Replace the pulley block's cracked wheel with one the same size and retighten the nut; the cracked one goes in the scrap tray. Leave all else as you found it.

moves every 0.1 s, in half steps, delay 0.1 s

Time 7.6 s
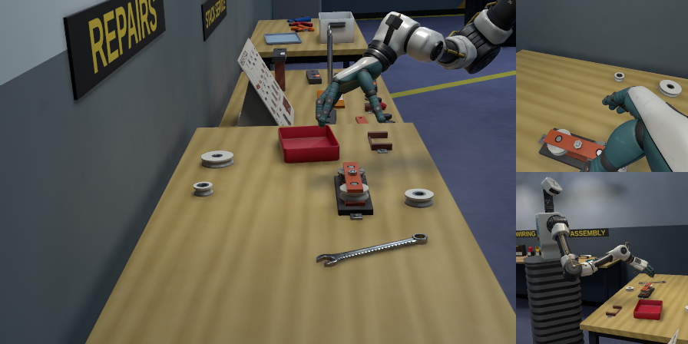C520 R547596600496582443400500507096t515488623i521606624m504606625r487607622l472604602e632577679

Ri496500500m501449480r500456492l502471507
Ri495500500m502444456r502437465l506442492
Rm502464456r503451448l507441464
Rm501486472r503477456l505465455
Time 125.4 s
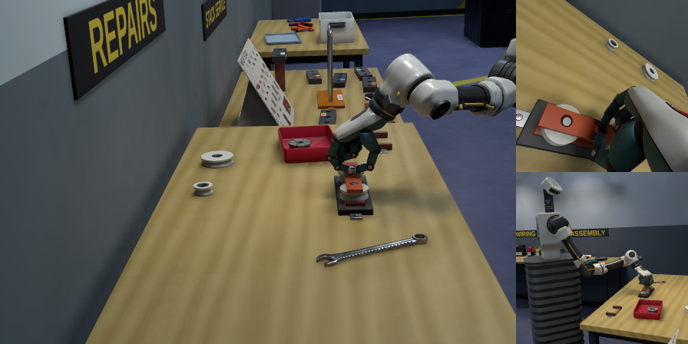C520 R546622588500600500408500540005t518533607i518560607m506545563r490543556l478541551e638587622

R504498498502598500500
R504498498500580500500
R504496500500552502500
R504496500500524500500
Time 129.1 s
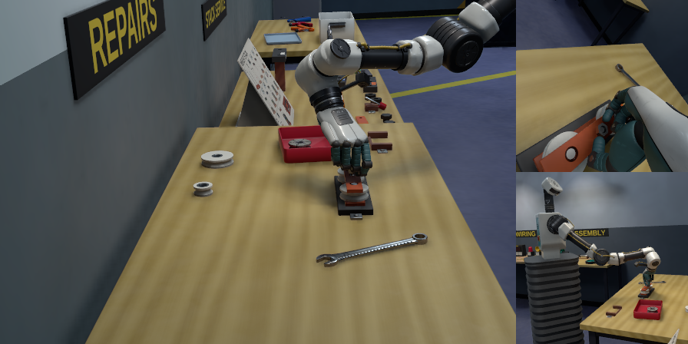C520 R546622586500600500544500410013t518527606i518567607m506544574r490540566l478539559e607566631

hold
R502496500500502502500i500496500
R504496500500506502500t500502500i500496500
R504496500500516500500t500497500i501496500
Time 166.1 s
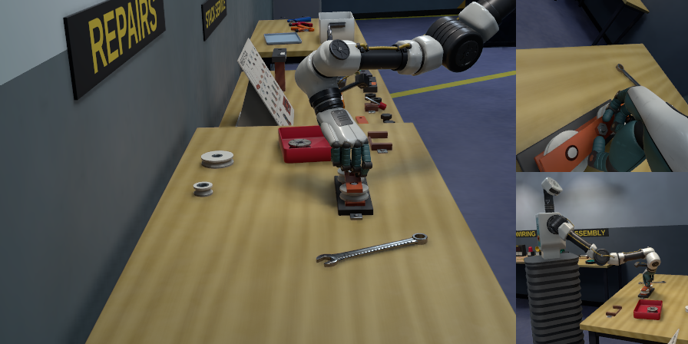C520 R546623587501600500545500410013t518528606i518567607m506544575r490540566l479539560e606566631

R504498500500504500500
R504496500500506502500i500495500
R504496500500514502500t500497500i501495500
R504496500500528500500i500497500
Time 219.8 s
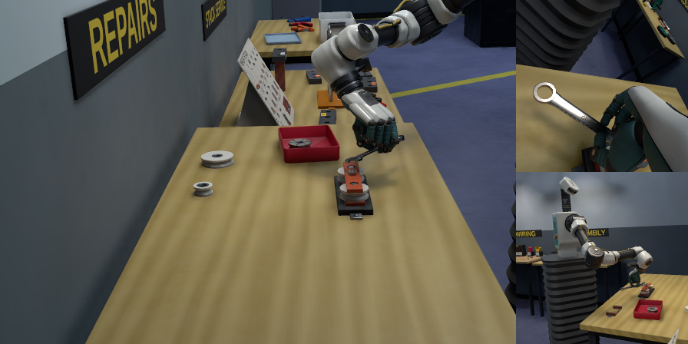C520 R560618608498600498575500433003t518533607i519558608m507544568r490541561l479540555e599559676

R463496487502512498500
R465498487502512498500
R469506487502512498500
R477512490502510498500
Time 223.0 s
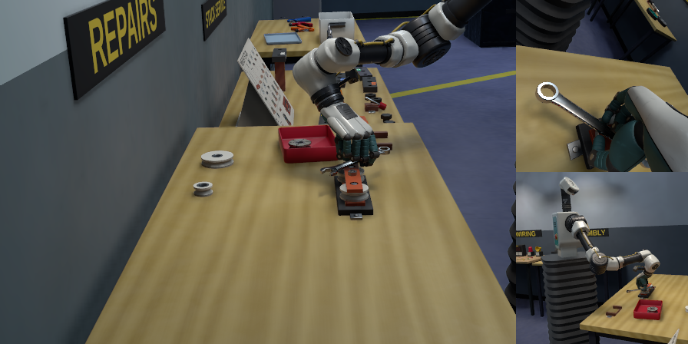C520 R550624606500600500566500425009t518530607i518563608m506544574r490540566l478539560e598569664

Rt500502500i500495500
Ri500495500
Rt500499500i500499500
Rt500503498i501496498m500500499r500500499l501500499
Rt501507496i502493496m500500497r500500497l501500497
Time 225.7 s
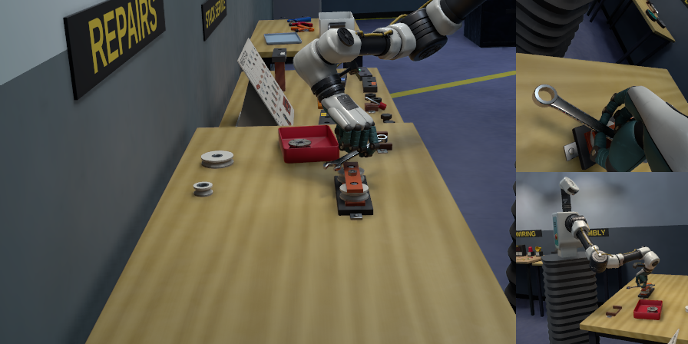C520 R551619606500600500566500425003t518533606i520559608m506545562r490543556l478542551e597565667

R569492518501494494500
R557504515499496490500
R530516507499498490500t503510495
R510520501499498492500
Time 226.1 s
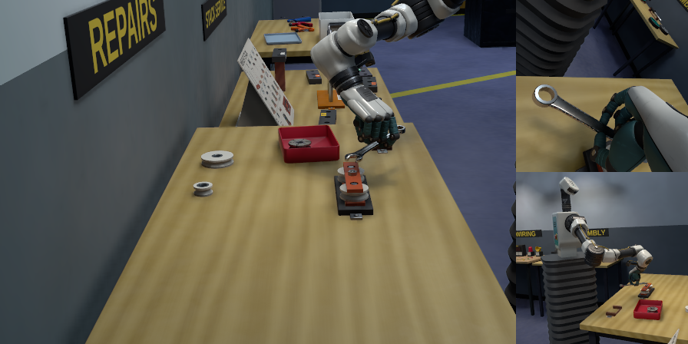C520 R563617610503600500568498427003t518533606i520559608m506545562r490543556l478542551e598554679

R500514498
R500504498500500498500
hold
hold
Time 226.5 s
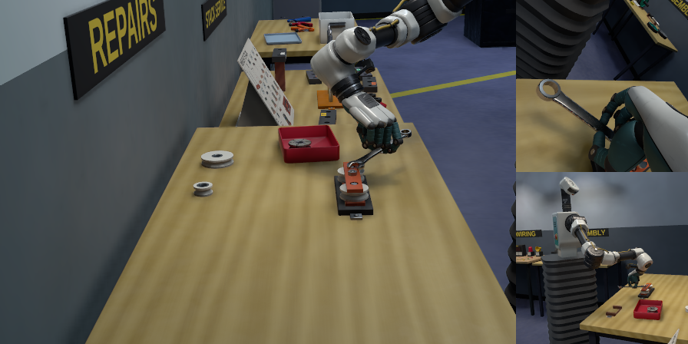C520 R564620610507600499569495428003t520533606i520559608m506545562r490543556l478542551e599558677

hold
R500498498498496502500
R499500494491490507500
R499504492487488509500
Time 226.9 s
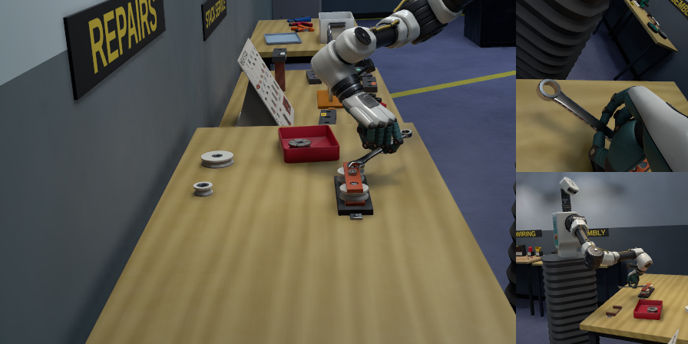C520 R564620610506600499569495428003t520533606i520559608m506545562r490543556l478542551e599558677

R499504494489490507500
R500506496494494503500
R500508496498496502500
R500508496
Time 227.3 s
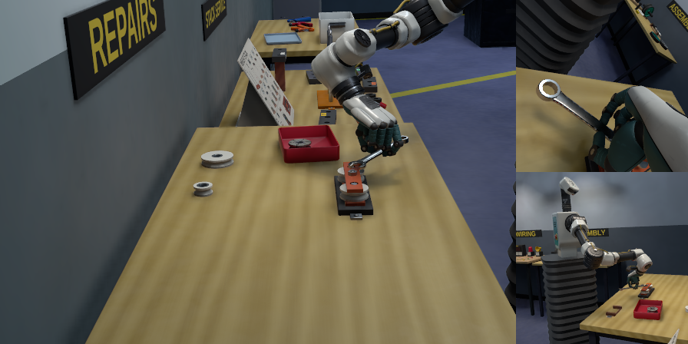C520 R563621609502600492574493433003t520533606i520559608m506545562r490543556l478542551e600559677

R499504494
R497500490
R495498490
R497498490
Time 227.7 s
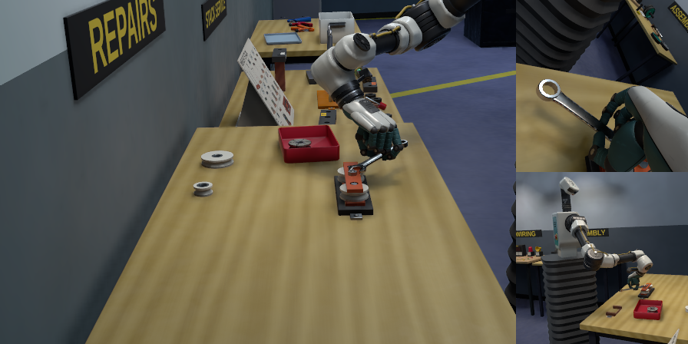C520 R563623608502600492575493434003t520533606i520559608m506545562r490543556l478542551e601562675

R497498488
R497496488
R495496488t500509496i500489493
R497498488
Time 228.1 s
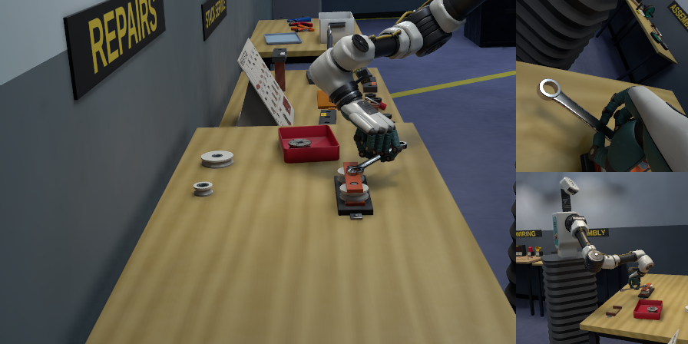C520 R562623606502600492575493434003t520533606i520559608m506545562r490543556l478542551e601565672

R495496488
R495496486
R502498498
hold
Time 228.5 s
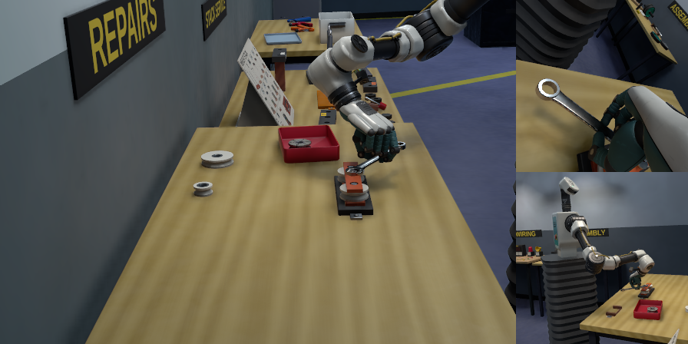C520 R561623604502600492575494434003t520533606i518558608m506545562r490543556l478542551e601567669

R504496504
hold
hold
hold
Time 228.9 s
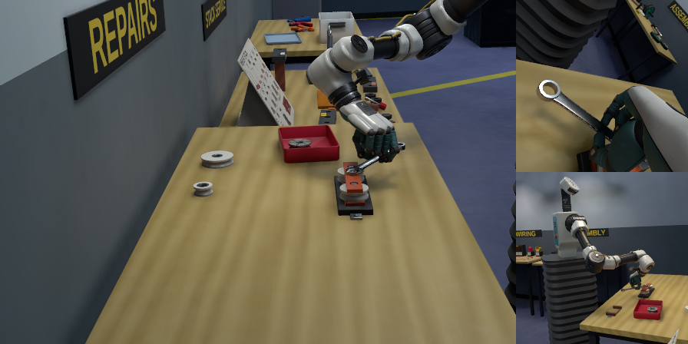C520 R561623605502600492575493434003t519533606i518558608m506545562r490543556l478542551e601566670

R502496498
R501496494
R499496490
R497498488
R502496500
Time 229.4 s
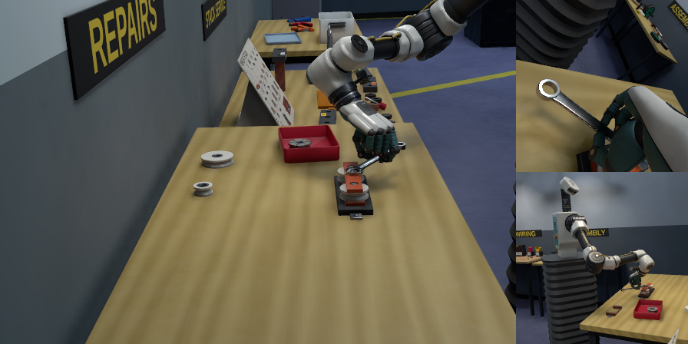C520 R561623604502600492575494434004t520533606i518558608m506545562r490543556l478542551e601567670

hold
hold
hold
hold
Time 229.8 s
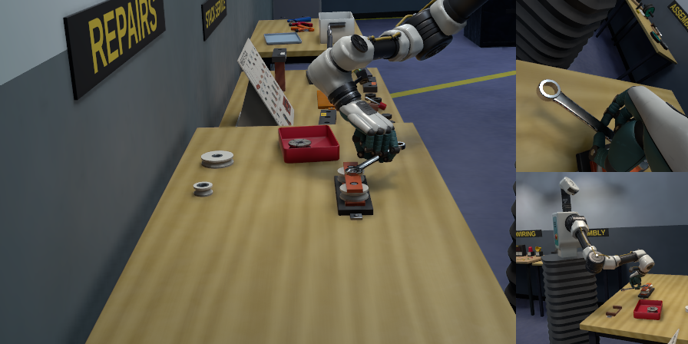C520 R561623604502600492575494434003t519533606i518558608m506545562r490543556l478542551e601566670

hold
R505498507
R511496515
R514494521
R514490521
R509484515
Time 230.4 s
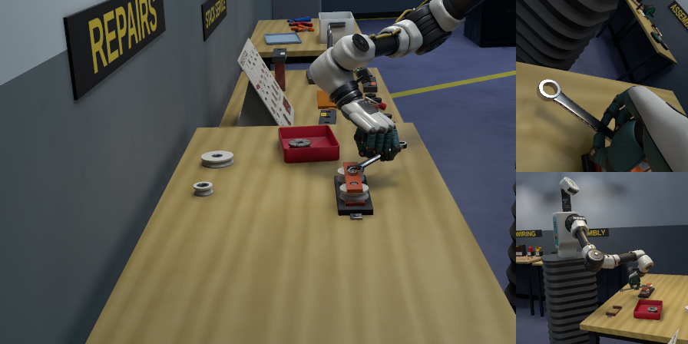C520 R562623607502600492575494434004t519533606i518558608m506545562r490543556l478542551e601563674

R505480509
R504484502
hold
hold
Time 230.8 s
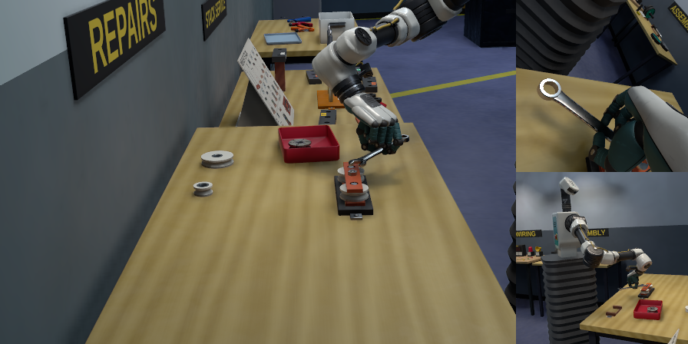C520 R564620610502600492575494434004t519533606i518558608m506545562r490543556l478542551e599556678

Rt499510495
hold
R500498496500498502500
R499500492502496504500
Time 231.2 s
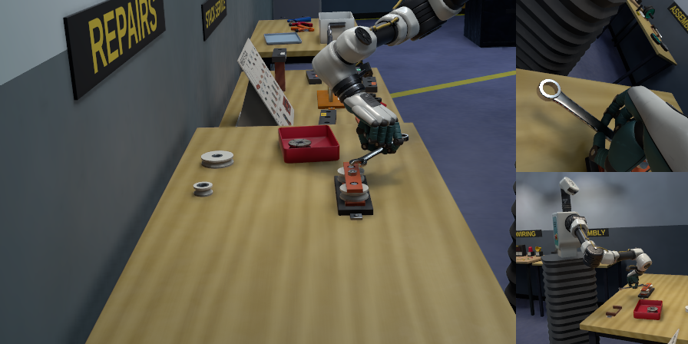C520 R564620609502600492575493434003t519533606i518558608m506545562r490543556l478542551e599556678

R499504492504494504500
R501508492
R501508494
R500508496
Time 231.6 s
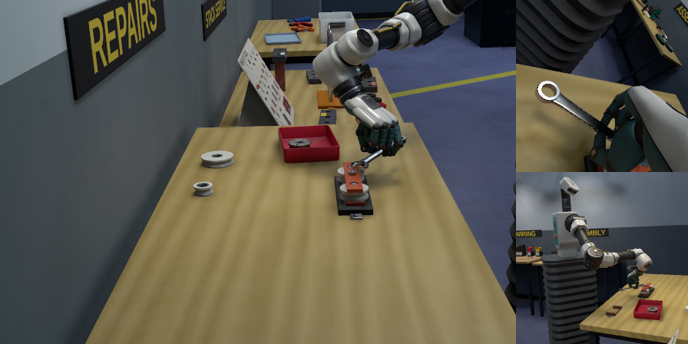C520 R563622608500600493577496436003t518533606i518558608m506545562r490543556l478542551e600560676

R499506494
R497502490
R495498486
R500496500
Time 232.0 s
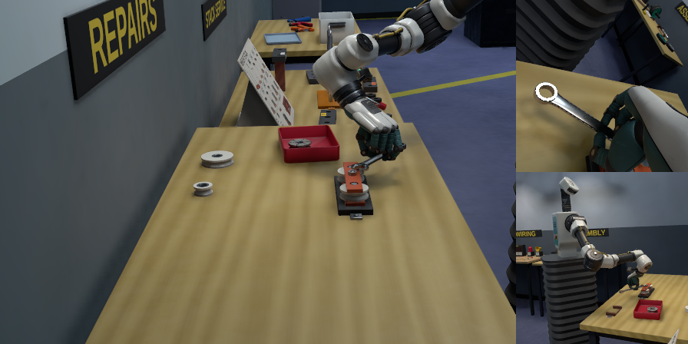C520 R563623608500600494577496436003t519533606i518558607m506545562r490543556l478542551e601563674

hold
R500496500
hold
hold
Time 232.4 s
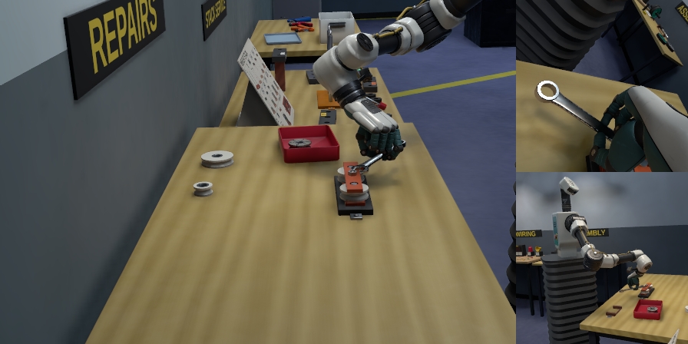C520 R563623608500600494577496436003t518533606i518558607m506545562r490543556l478542551e601562675

hold
R502490500
R504484504
R503482506
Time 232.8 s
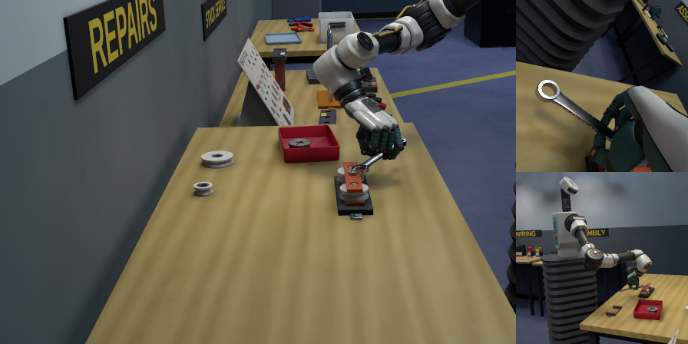C520 R563622608500600493577496436003t518533606i518558607m506545562r490543556l478542551e601562675

R504482504
R502486502
hold
hold
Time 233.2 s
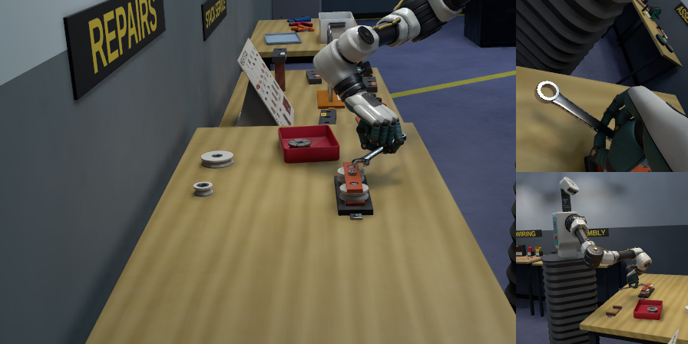C520 R564620609500600494577496436003t518533606i518558607m506545562r490543556l478542551e600557678

hold
R502498496500502498500
R505500492502510498500
R505502488502516498500
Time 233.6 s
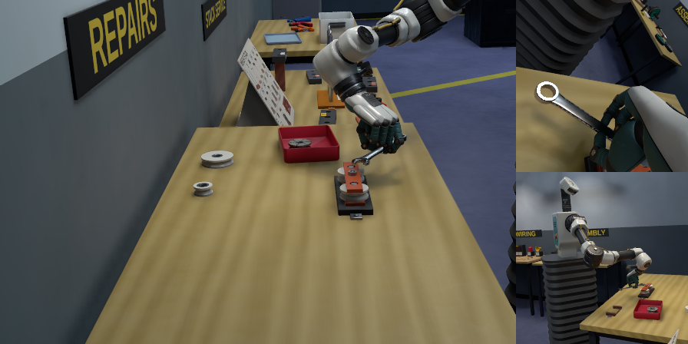C520 R564620609500600494576496435003t518533606i518558607m506545562r490543556l478542551e600557678

R505502488502516498500
R505504490502512498500
R505506494502508500500
R502508496
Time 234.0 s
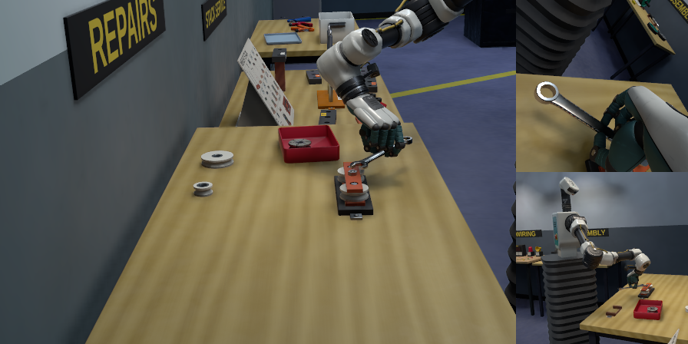C520 R565621607501600495569496428003t518533606i518558607m506545562r490543556l478542551e601558678

R501508494
R497504492
R495500490
R495498490
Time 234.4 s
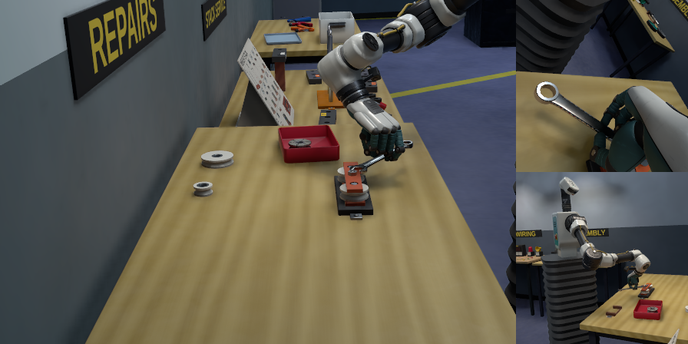C520 R564623607501600495569496427003t518533606i518558607m506545562r490543556l478542551e602560677

R495498488
R497498488
R497496488
R493496487
